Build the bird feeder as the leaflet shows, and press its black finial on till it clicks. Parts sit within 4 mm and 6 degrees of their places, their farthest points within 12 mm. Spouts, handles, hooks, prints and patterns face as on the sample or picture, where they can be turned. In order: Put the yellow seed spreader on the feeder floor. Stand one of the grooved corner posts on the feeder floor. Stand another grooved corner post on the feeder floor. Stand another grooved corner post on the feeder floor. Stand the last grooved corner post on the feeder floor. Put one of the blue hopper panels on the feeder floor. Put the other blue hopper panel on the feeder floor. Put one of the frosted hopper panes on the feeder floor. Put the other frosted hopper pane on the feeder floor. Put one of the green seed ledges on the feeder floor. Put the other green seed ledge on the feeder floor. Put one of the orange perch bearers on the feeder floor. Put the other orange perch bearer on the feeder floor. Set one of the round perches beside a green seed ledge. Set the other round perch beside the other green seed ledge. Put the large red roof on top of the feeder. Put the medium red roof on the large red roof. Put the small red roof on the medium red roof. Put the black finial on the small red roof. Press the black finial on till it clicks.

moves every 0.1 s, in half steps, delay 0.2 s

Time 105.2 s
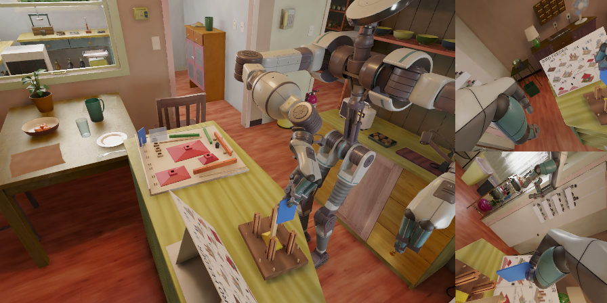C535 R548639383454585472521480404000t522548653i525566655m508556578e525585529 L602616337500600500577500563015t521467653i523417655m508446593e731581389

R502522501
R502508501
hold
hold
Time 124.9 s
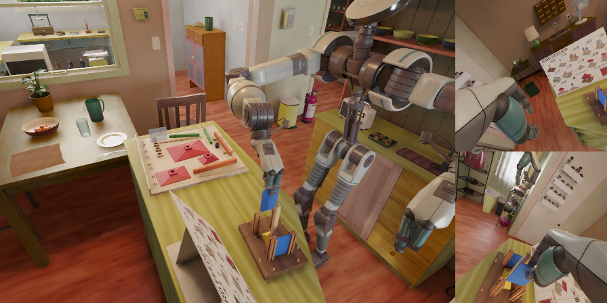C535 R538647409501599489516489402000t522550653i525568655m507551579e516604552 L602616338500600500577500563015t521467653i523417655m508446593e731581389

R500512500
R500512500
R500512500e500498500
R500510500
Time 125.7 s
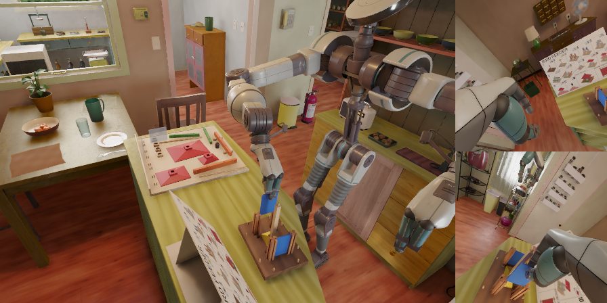C535 R538650409501599489516489402000t522550653i525568655m507551579e517605552 L602616338500600500577500563015t521467653i523417655m508446593e731581389

R500532500
R500552500
R500558500
R500564500
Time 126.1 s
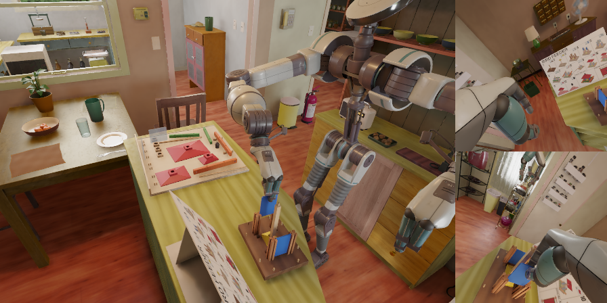C535 R537657409501599489516489402000t522550653i525568655m507551579e517609552 L602616338500600500577500563015t521467653i523417655m508446593e731581389

R500562500e508530503
R502550501e505522504
R502536501e505516504
R500522500e503512502
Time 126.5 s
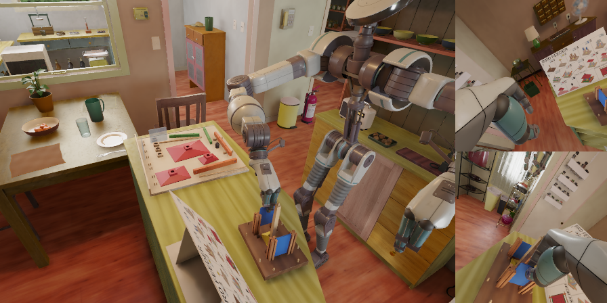C535 R537669409501599489516489402000t522550653i525568655m507551579e519616553 L602616338500600500577500563015t521467653i523417655m508446593e731581389

R500516500e503508502
Re502506501
hold
hold
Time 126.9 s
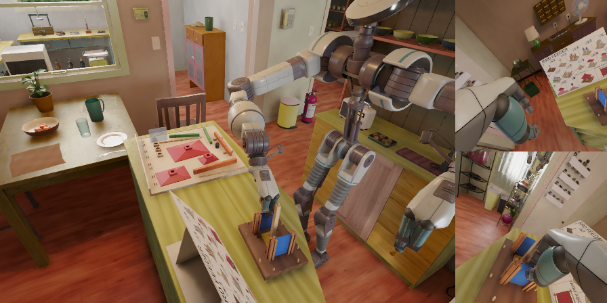C535 R538673409501599489516489402000t522550653i525568655m507551579e520618553 L602616338500600500577500563015t521467653i523417655m508446593e731581389

Rt501508497i501492497m500499501
R500500500t500503499i500497499m500499500
Rt500499500i500501500m500501500
Rm500501499
Rt500499500i500501500
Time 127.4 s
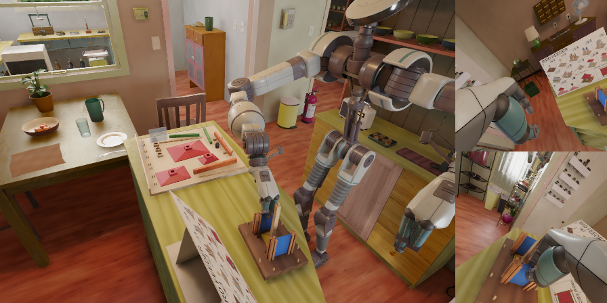C535 R538673409501599489516489402000t522549653i525569655m507551579e520618553 L602616338500600500577500563015t521467653i523417655m508446593e731581389

hold
Rt501497500i500503500
Rt501496500i500504500
Rm500500501
Rt499496500i499502500m501500503
Rm501501507
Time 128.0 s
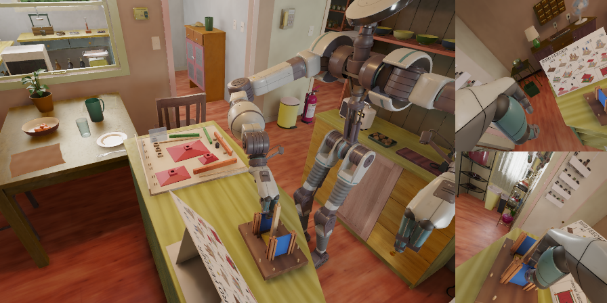C535 R538673409501599489516489402000t522545653i525573655m507551579e520618553 L602616338500600500577500563015t521467653i523417655m508446593e731581389

hold
R500498500m500503508
R500482500m500502506
R501464498
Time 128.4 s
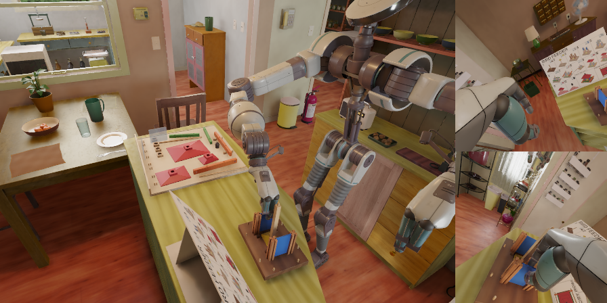C535 R538673409501599489516489402001t521542653i524574655m508553586e520618553 L602616338500600500577500563015t521467653i523417655m508446593e731581389

R501442498m500500503
R500426500m500500503e488458499
R499406502e487446498
R498398503e488444499
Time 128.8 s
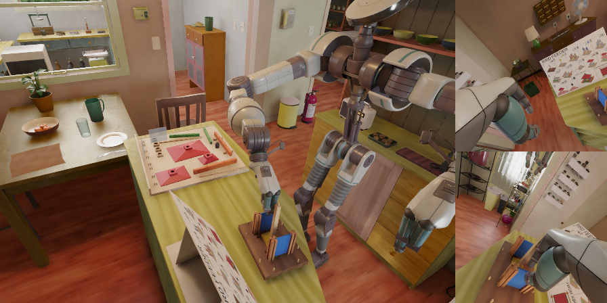C535 R538664409501599489516489402002t521542653i524574655m508554591e518612553 L602616338500600500577500563015t521467653i523417655m508446593e731581389

R485406514500506497500e486450512
R466424529500512497500
R440464550498518496500
R424496566498522493500
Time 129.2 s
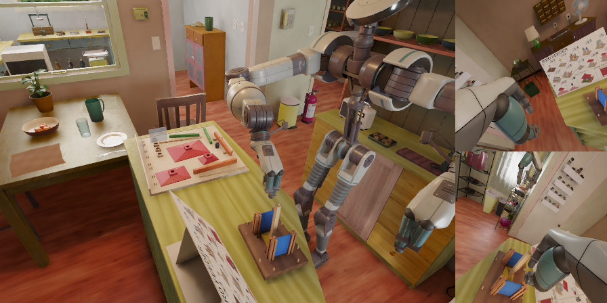C535 R534642412501599488511488401002t521542653i524574655m508554593e515601556 L602616337500600500577500563015t521467653i523417655m508446593e731581389

R416516572498524493500e482512584
R415516571498526493500e485508584
R416514572499526494500e489508582
R419518572499526494500e493510580
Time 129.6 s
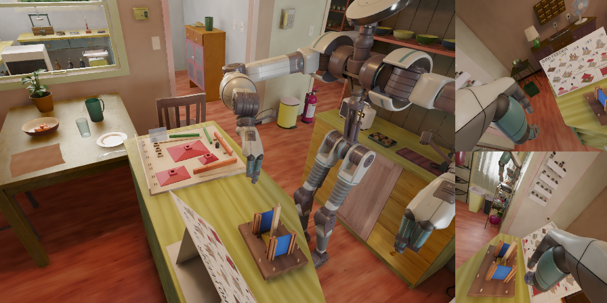C535 R519642425503599486495486401002t521542653i524574655m508554593e511603573 L602616338500600500577500563015t521467653i523417655m508446593e731581389

R420516570496526495500e497508578
R418516571496526495500
R416516572499526494500
R416518572499526494500
